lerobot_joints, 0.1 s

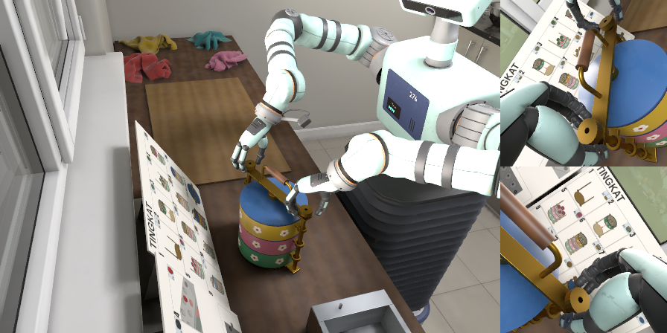R joints 110 32 -86 87 92 -74 87, 550 72 213, -1 -1 -100, 93 36 -1, 34, tips 12 16 105, 18 62 105, 4 63 105. L joints 113 92 -103 125 96 -51 51, 474 246 212, -2 0 -100, -91 42 1, 34, tips 14 -16 104, 17 -63 105, 3 -63 105. Torso joints 222. Base. Camera 777 778 796, -24 -75 -62, -96 26 5
{"right_j1.pos": 110.4, "right_j2.pos": 31.6, "right_j3.pos": -85.9, "right_j4.pos": 87.5, "right_j5.pos": 92.4, "right_j6.pos": -73.9, "right_j7.pos": 86.8, "right_grip.pos": 43, "right_thumb_x.pos": 11.6, "right_thumb_y.pos": 15.7, "right_thumb_z.pos": 104.5, "right_index_x.pos": 18.4, "right_index_y.pos": 62.2, "right_index_z.pos": 105.0, "right_middle_x.pos": 3.7, "right_middle_y.pos": 62.9, "right_middle_z.pos": 105.4, "left_j1.pos": 112.8, "left_j2.pos": 92.3, "left_j3.pos": -103.4, "left_j4.pos": 125.2, "left_j5.pos": 95.9, "left_j6.pos": -50.8, "left_j7.pos": 50.7, "left_grip.pos": 42, "left_thumb_x.pos": 13.9, "left_thumb_y.pos": -16.3, "left_thumb_z.pos": 104.4, "left_index_x.pos": 17.4, "left_index_y.pos": -63.1, "left_index_z.pos": 105.2, "left_middle_x.pos": 3.1, "left_middle_y.pos": -63.0, "left_middle_z.pos": 105.2, "t1.pos": 221.6, "forward.pos": 0.0, "left.pos": 0.0, "turn_left.pos": 0.0}

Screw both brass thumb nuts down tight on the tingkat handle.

{"right_j1.pos": 103.3, "right_j2.pos": 34.4, "right_j3.pos": -78.2, "right_j4.pos": 85.5, "right_j5.pos": 97.4, "right_j6.pos": -65.0, "right_j7.pos": 51.4, "right_grip.pos": 44, "right_thumb_x.pos": 11.7, "right_thumb_y.pos": 14.7, "right_thumb_z.pos": 104.5, "right_index_x.pos": 18.4, "right_index_y.pos": 62.9, "right_index_z.pos": 105.0, "right_middle_x.pos": 3.7, "right_middle_y.pos": 63.7, "right_middle_z.pos": 105.4, "left_j1.pos": 115.9, "left_j2.pos": 88.2, "left_j3.pos": -104.9, "left_j4.pos": 129.3, "left_j5.pos": 86.3, "left_j6.pos": -66.9, "left_j7.pos": 91.1, "left_grip.pos": 44, "left_thumb_x.pos": 13.8, "left_thumb_y.pos": -15.3, "left_thumb_z.pos": 104.4, "left_index_x.pos": 17.3, "left_index_y.pos": -63.9, "left_index_z.pos": 105.2, "left_middle_x.pos": 3.1, "left_middle_y.pos": -63.1, "left_middle_z.pos": 105.5, "t1.pos": 221.6, "forward.pos": 0.1, "left.pos": -0.1, "turn_left.pos": 0.0}
